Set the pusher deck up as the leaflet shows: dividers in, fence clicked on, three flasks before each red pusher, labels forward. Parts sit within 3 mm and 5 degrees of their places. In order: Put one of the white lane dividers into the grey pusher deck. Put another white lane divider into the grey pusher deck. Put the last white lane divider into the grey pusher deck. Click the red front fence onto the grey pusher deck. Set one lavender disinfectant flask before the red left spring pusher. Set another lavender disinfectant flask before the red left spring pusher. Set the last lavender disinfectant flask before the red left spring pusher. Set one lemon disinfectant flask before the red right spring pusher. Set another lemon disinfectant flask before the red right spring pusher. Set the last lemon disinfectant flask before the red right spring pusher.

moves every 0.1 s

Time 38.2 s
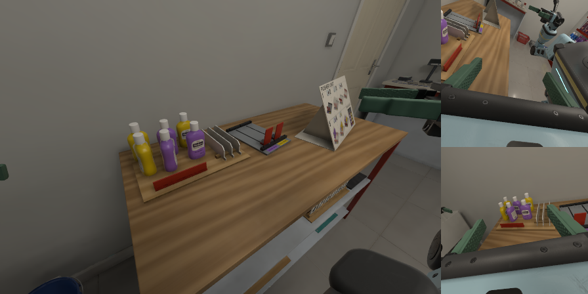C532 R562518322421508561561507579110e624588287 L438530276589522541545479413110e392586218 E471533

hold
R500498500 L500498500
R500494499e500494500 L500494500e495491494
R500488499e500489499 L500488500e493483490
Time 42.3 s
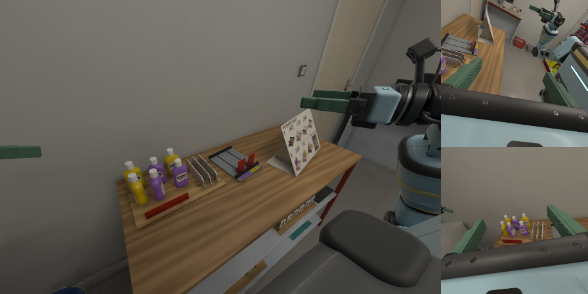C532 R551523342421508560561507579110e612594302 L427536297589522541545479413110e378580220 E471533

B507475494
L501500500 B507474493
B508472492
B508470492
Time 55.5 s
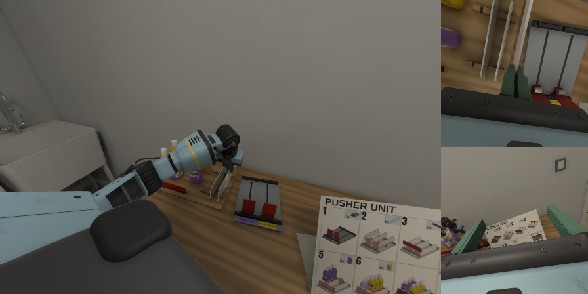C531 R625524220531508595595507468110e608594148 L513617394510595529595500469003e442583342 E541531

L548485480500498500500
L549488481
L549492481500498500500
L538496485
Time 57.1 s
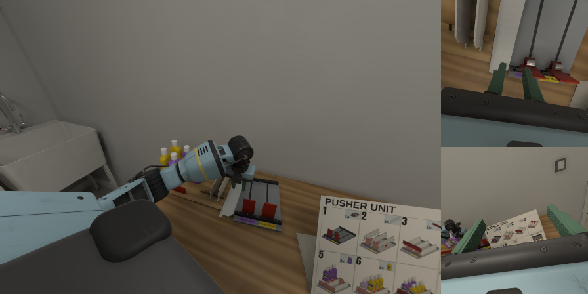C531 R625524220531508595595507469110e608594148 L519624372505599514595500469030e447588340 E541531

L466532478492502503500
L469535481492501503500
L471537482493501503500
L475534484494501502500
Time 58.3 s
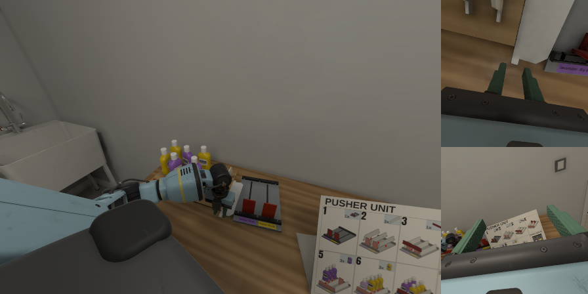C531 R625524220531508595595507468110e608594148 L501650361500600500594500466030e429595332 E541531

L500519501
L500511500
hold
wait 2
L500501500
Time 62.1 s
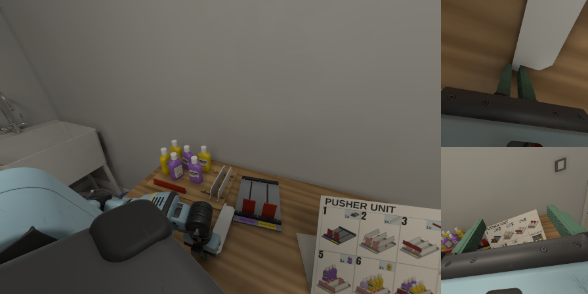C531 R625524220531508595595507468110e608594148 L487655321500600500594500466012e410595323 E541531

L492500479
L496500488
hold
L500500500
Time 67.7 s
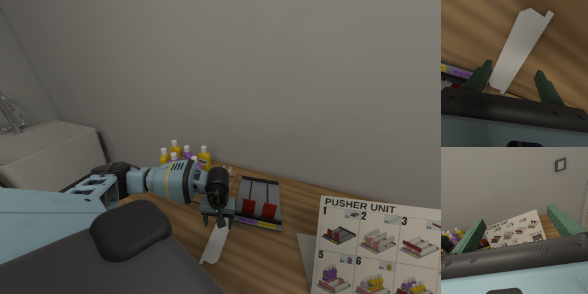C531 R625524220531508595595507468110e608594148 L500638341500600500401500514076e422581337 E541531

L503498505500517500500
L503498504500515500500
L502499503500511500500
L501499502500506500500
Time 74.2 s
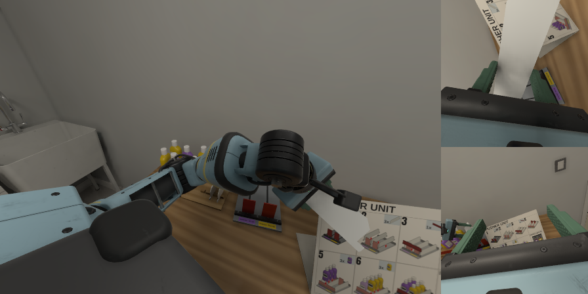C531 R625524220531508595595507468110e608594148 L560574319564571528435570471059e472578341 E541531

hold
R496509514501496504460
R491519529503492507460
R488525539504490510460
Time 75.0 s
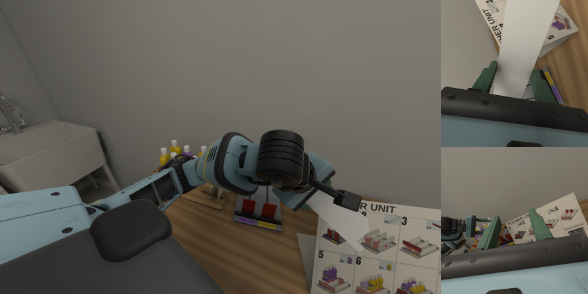C531 R615542247505506600594532493050e602606157 L560574319564571528435570471059e472578341 E541531

R475529541502488512500
R472529540501488512500
R470528538501488512500
R467527536500488512500e483519524
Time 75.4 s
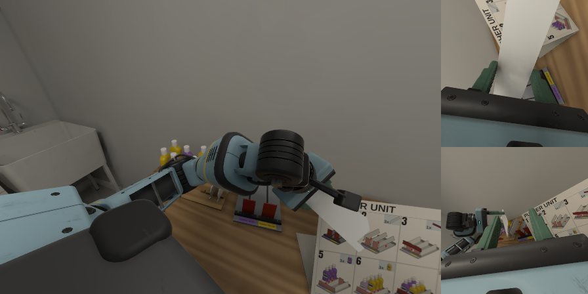C531 R604553262489504599588547508050e597614165 L560574319564571528435570471059e472578341 E541531

R465527534499489512500e482518524
R463526533499489511500e482517522
R463526532499489511500e481516521
R462525530499489510500
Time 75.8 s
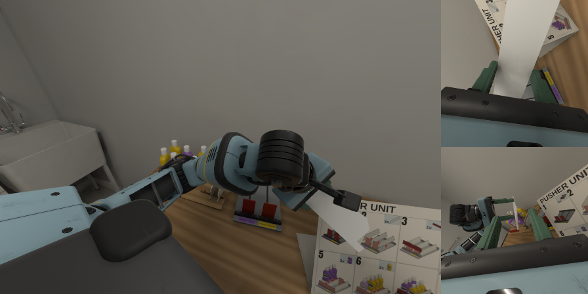C531 R587566279470501595575563523050e589621175 L560574319564571528435570471059e472578341 E541531

R463524528498490510500
R469519522498492508500
R478513516498494506500
R489507508
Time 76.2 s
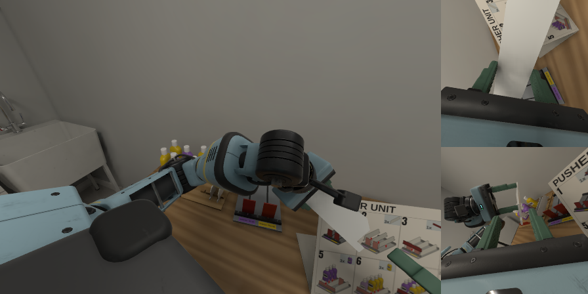C531 R575573287460500591565571528050e582625182 L560574319564571528435570471059e473578341 E541531

hold
hold
R500500499
R499501502
R498504513
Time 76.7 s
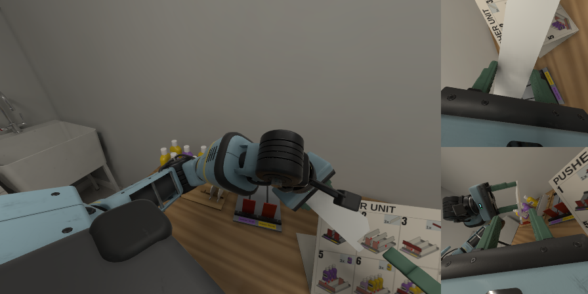C531 R574574288460500592565571528050e581626183 L560574319564571528435570471059e472578341 E541531

R496506524500500501500
R494506525
R494503520
R494501516
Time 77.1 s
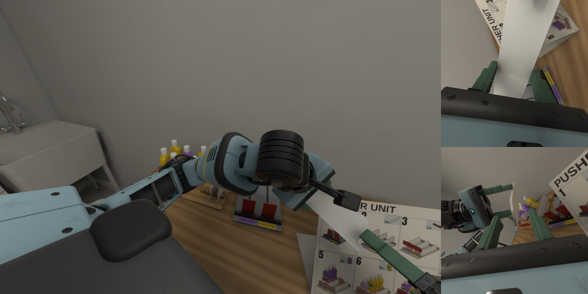C531 R572576297459500591564571528050e580626190 L560574319564571528435570471059e472578341 E541531

R494500514
R496500509
hold
hold
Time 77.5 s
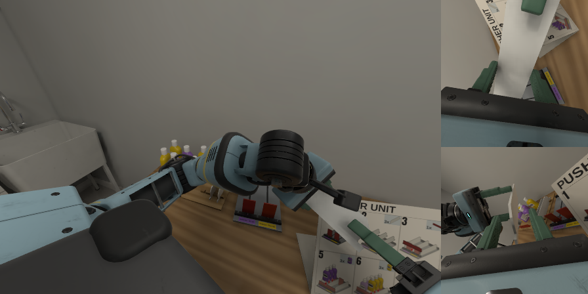C531 R570576301460500591564571528050e579626194 L560574319564571528435570471059e472578341 E541531

R500500499500500500460
R500500500500500500460
R500500500500500500460
R500500500500500500464
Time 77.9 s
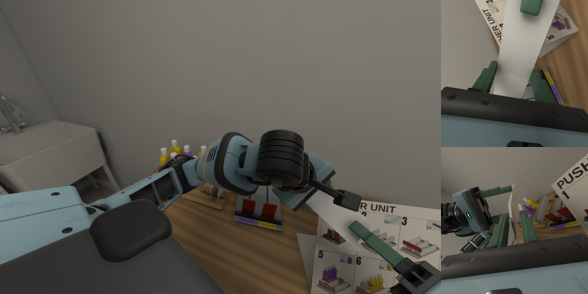C531 R570576301460500591564571528014e579626194 L560574319564571528435570471059e472578341 E541531

hold
hold
hold
hold
L500500500500500500517
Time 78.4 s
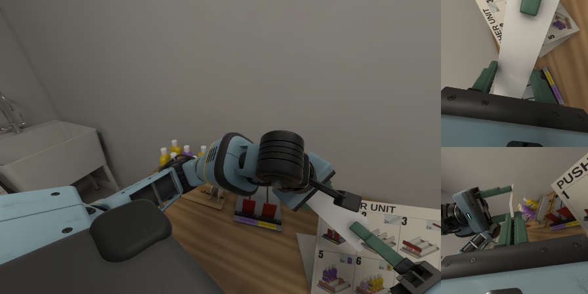C531 R570576301460500592564571528003e579626194 L560574319564571529435570471059e472578341 E541531

hold
hold
hold
L495495498
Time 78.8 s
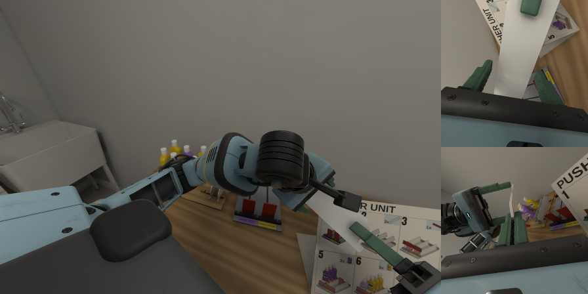C531 R570576301460500591564571528003e579626194 L560574319564571529435570471076e472578341 E541531

L486485494e494485507
L479480490497503499500e486481510
L475483487493507497500e477491508
R500501500 L476491486490510496500
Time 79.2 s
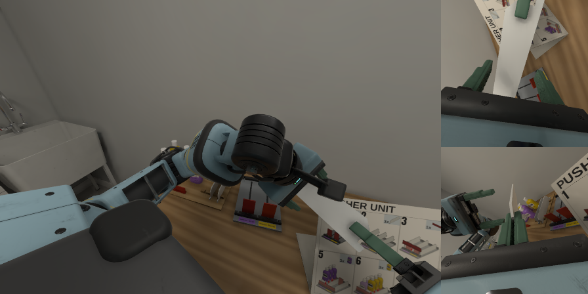C531 R570576301460500591564571528003e579626194 L551567315568571520435571471076e467573344 E541531

L480497488489512495500
L483500489488513495460
L484500489488512495460
L484500489489512496462
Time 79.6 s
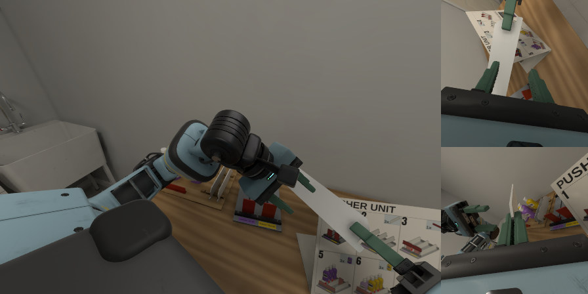C531 R571576301460500591564571528003e579626193 L544567310574567496435571471046e453578344 E541531

L483500489489512496500
L484500489489511495500
L485500491490510495500
L489500493492508497500
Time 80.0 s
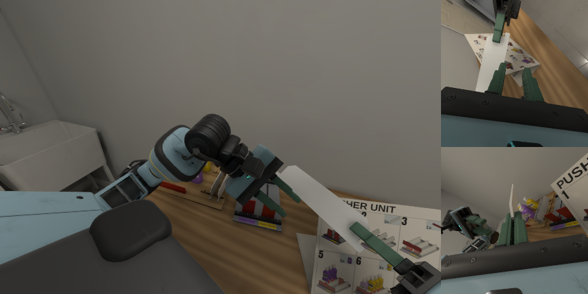C531 R571576301460500591564571528003e579626194 L537567305576559474435571471030e441584341 E541531

L493500495495506498500
L497500497497503499500
hold
hold
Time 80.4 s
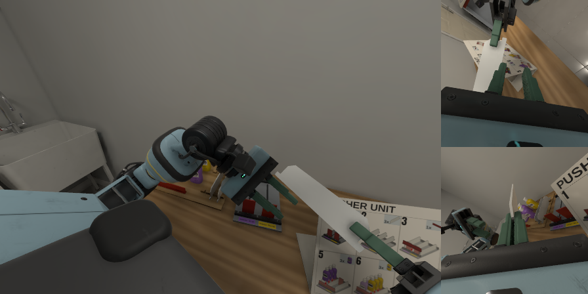C531 R571576301460500591564571528003e579626194 L536567304576557469435570471030e438585340 E541531

R500500500507500484500
R500501500514500468500
R500501500517500462500 L500500500
R500500500518500462500
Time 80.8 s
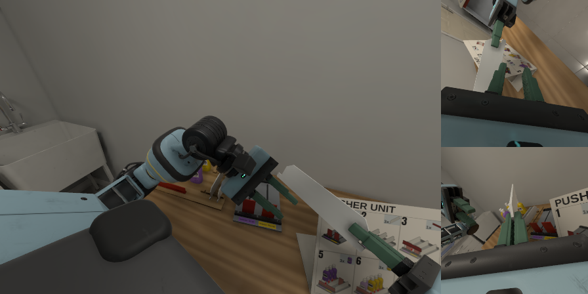C531 R571576301459500591587530538003e584624191 L536567304576557469435570471030e438585340 E541531

R500500500518500462500
R500500500517501461500
R500500500517501461500
R499499499517500462500
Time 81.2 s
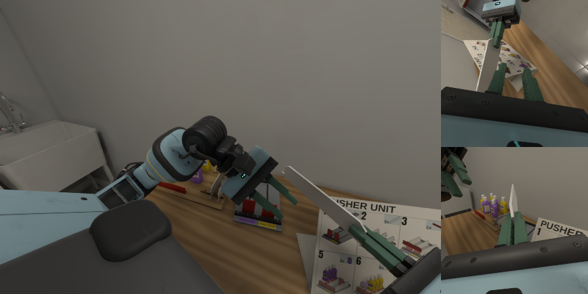C531 R571576301460501592587468538003e591620188 L536567304576557469435570471030e438585340 E541531

R499500499517500462500
R500500500517500464500
R500500500511500477500
hold
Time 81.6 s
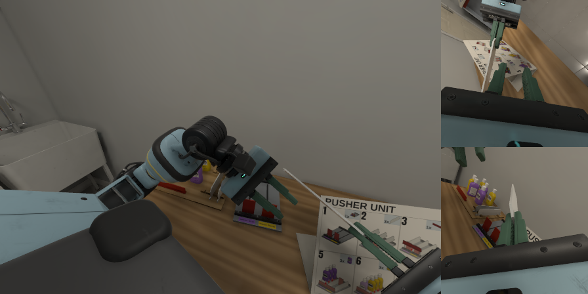C531 R571576301460500591565430529003e597616185 L536567304576557469435570471030e438585340 E541531

hold
hold
R500500500500500500500 L510498505
L521495510
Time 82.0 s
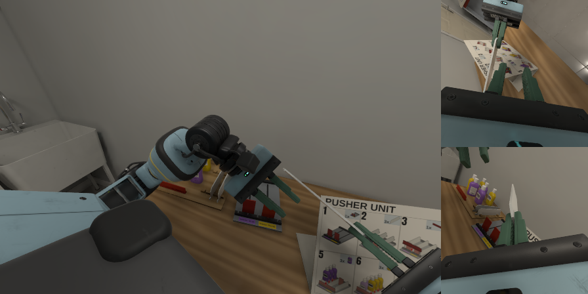C531 R571576301460500591565430529003e597616185 L537567305576557469435570471030e439585340 E541531

L530493514
L531493516
L525494513
L517495509
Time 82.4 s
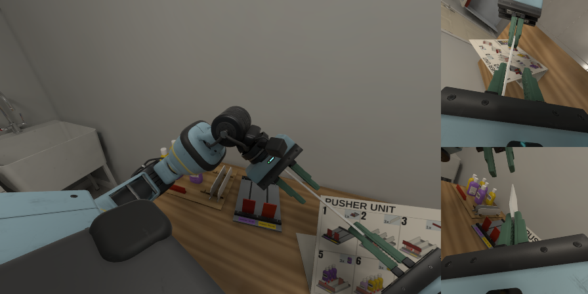C531 R570576301460500591565430529003e597616185 L550563312576557469435570471030e451583342 E541531

L509497504501500500500
hold
L500500500500500500500
hold
L501502501
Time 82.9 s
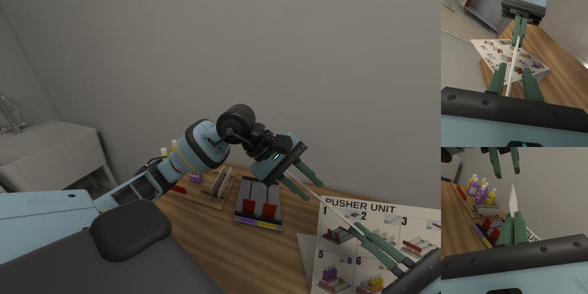C531 R571576301460500591565430529003e597616185 L551563312576558469435570471030e454583342 E541531

L508510504501499500500
L515517506501498501500
L515518506
L513514505
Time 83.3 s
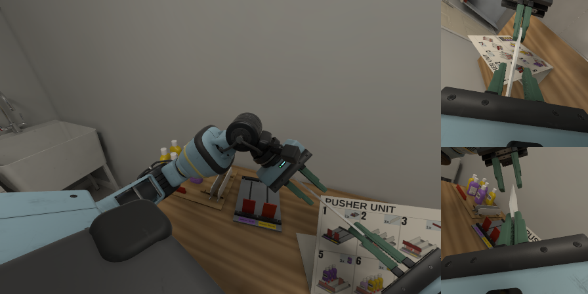C531 R571576301460500591565430529003e597616185 L556569315575559471435570471030e455585341 E541531

L511512505
L509511505
L505507503
hold
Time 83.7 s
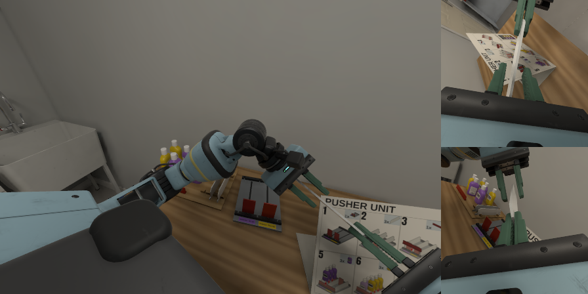C531 R571576301460500591565430529003e597616185 L560573316576559471435570471030e457587340 E541531

L500500500
L500500500500500500470
hold
hold
hold
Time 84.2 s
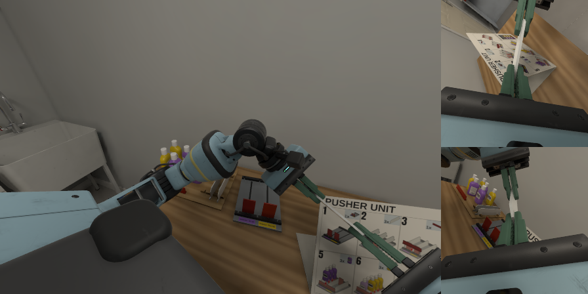C531 R570576301459500591565430529003e597616185 L560573316576559471435570471003e457587340 E541531

hold
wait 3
R500500500500500500533
hold
hold
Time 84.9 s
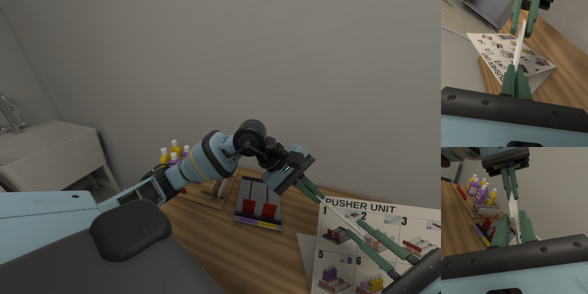C531 R571576301459500591565430529026e597616185 L560573316576559471435570471003e457587340 E541531

hold
hold
hold
R503500493
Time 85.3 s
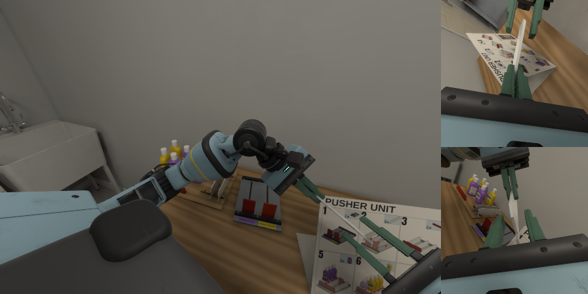C531 R571576301459500591565430529036e597616185 L560573316576559471435570471003e457587340 E541531

R509500480e502498478
R514499468
R517497462
R519491460
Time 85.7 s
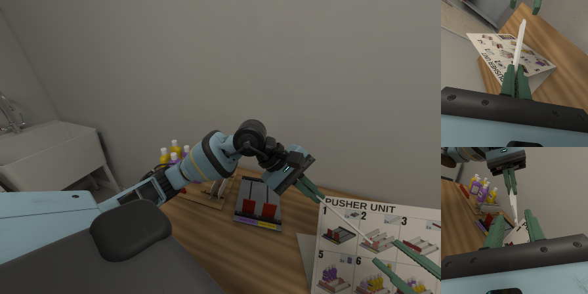C531 R576576289460500591565430529036e599614172 L560573316576559471435570471003e457587340 E541531

R520484459
R520479459
R520478460
R517480464
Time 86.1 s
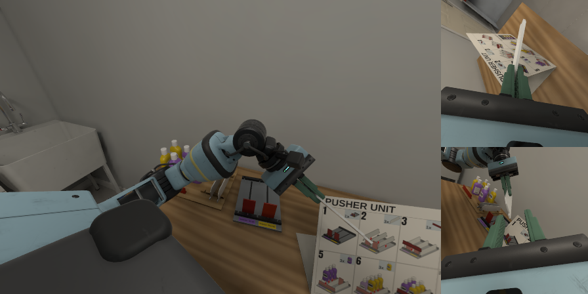C531 R585568272460500591565430529036e602605154 L560573316576558471435570471003e457587340 E541531

R513485473
R508490484
hold
R501499499 L500500500
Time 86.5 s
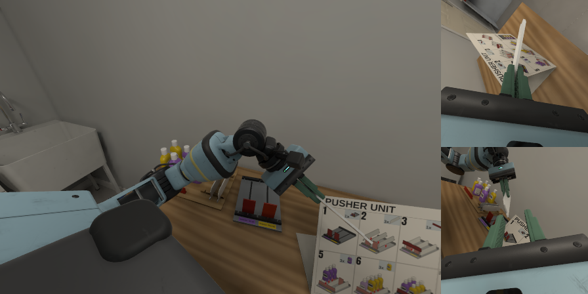C531 R588563264459500591565430529036e601602147 L560573316576559471435570471003e457587340 E541531

hold
hold
L501489505499494501500
L502478512498489502500
L503469516497485503500
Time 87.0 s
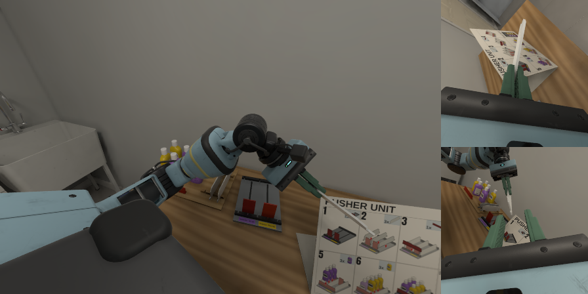C531 R588563264459500591565430529036e601602147 L560570318577559474436569466003e458584341 E541531

L504466518497483504500
L504464519497482505500
L504464519496482505500
L504464519496481504500
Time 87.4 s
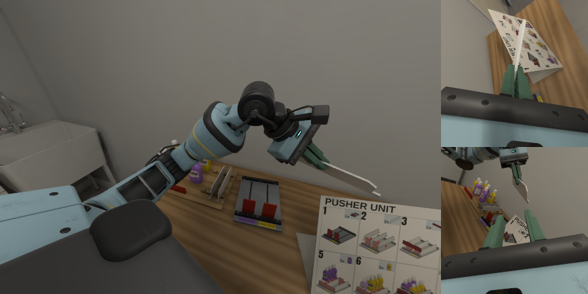C531 R588563264459500591565430529036e601602148 L562556325577563490442563448003e465572345 E541531

L503465519497481504500
L503472519497482504500
L503481518496482503500
L503491519495481502500e511489499
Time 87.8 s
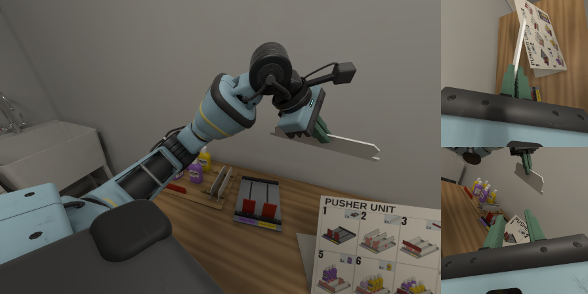C531 R588563264459500591565430529036e601602148 L563542334573568509458555428003e472560346 E541531

L502498519495482502500
L502505518495482501500
L502509518495482501500
L502516518495482500500
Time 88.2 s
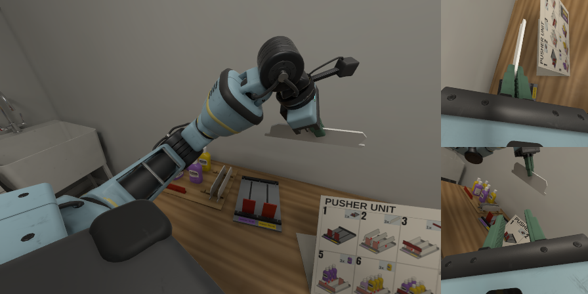C531 R588563263459500591565430529036e601602147 L564543342567571522478548415003e474558345 E541531

L503521518495482499500
L503524519494482498500
L502523518494482498500
L501523518494482499500
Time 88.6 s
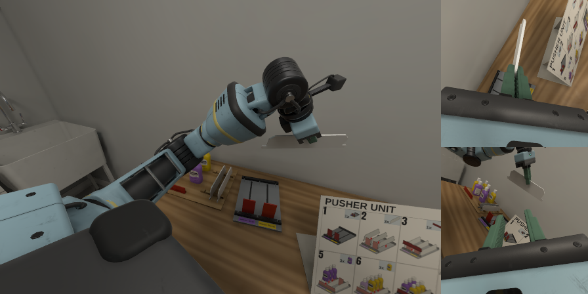C531 R588563263459500591565430529036e601602147 L565552350561572533503540408003e474563344 E541531

L502523517495482499500
L502523517495482499500
L502523517494482499500
L502523517494482498500
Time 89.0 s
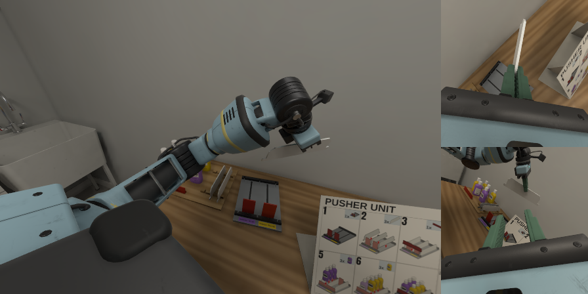C531 R588563263459500591565430529036e601602147 L566562358552574542528532409003e476567343 E541531

L502524517495482498500e501503499
L501524517495482498500e501501499
L501523518495482498500e504503498
L501526517494482498500e504501498
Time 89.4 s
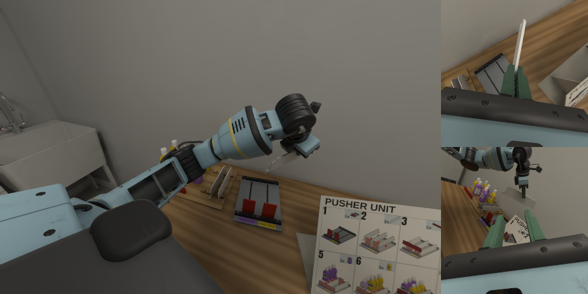C531 R588563264459500591565430529036e601602147 L567573365542577549553523418003e477569342 E541531

L501528517495482498500e504501498
L501528517495482497500
L502534516495482497500
L502537516496482496500e505511496
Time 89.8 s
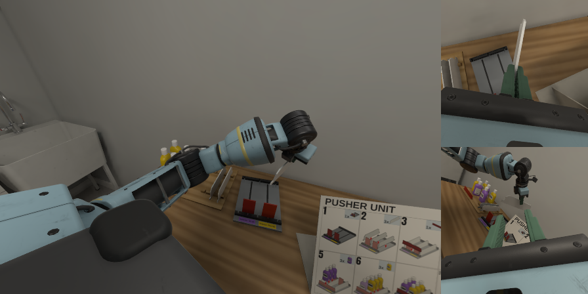C531 R589563264459500591565430529036e601602148 L567586373531580552574515434003e479572341 E541531

L502539516497482495500e503508497
L501543517497482495500e505512494
L502546516497483495500e506511493
L501551514498485496500e506509494
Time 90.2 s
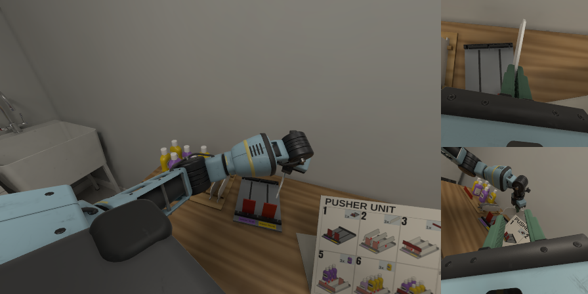C531 R588563264459500591565430529036e601602148 L568604380522581555589506456003e481576339 E541531

L501553512499487496500e506507495
L501553510499489496500e507510494
L500550508499491497500e509508493
L500541506499493498500e509508493
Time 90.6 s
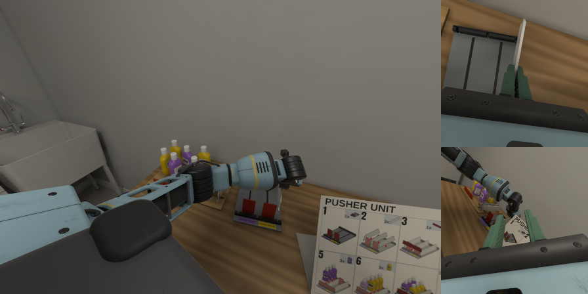C531 R588563264459500591565430529036e601602147 L569627384516581557596501472003e485580336 E541531

L500528504499496498500e507507493
L500517501499498499500e504506496
hold
hold
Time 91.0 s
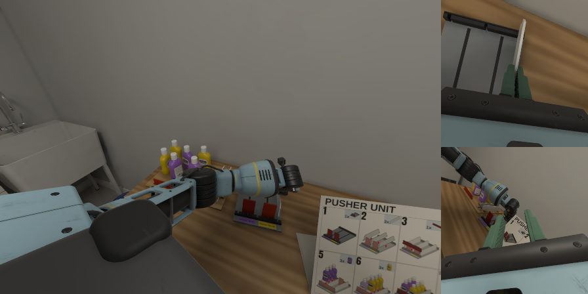C531 R588563264459500591565430529036e601602147 L569635385515581557597499476003e487582334 E541531

hold
hold
hold
L500504500
L501509500e503499499
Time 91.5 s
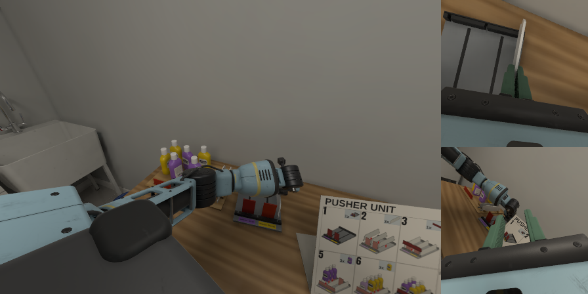C531 R588563264459500591565430529036e601602147 L569635385515581557597499476003e487582334 E541531

L501511499e504498499
L502509499500500500500e504498499
L501509499
L500509500
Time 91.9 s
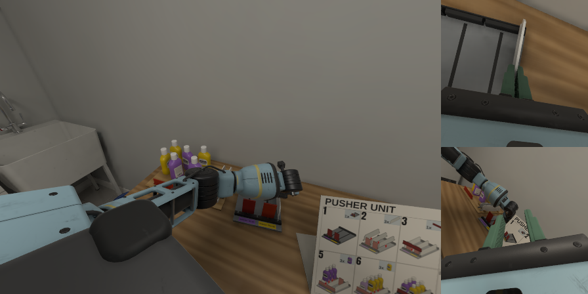C531 R588563264459500591565430529036e601602147 L569640385514581557597499476003e488582333 E541531

L499509500
L500509500
L500506500
hold
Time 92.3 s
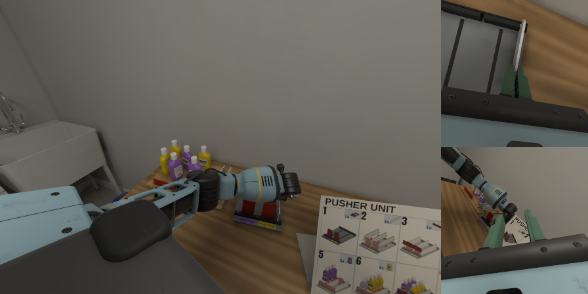C531 R588563264459500591565430529036e601602147 L569643385515581557597499476003e489583332 E541531

hold
L499501500500500500517
hold
hold
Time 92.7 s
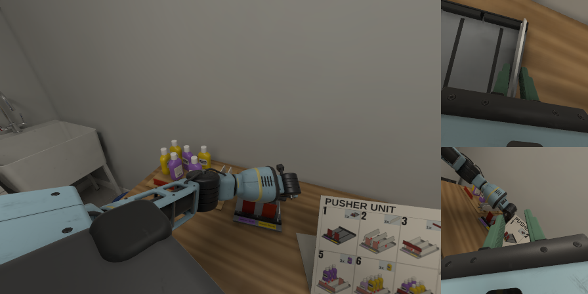C531 R588563263459500591565430529036e601602147 L569643385514581557597499476020e489583332 E541531

hold
L499491501
L497477502
L486470507500501500500
